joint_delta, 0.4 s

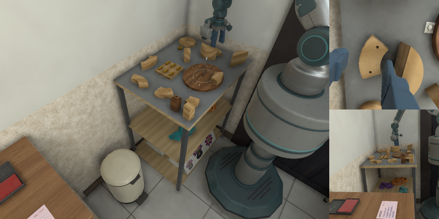R joints 10 45 102 0 32 -12, 574 -96 66, -1 0 -100, -4 100 0, 63. Torso joints 251. Base. Camera -133 792 705, 54 -39 -75, -59 -81 0

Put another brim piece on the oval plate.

R499513501498483503500 B500500500
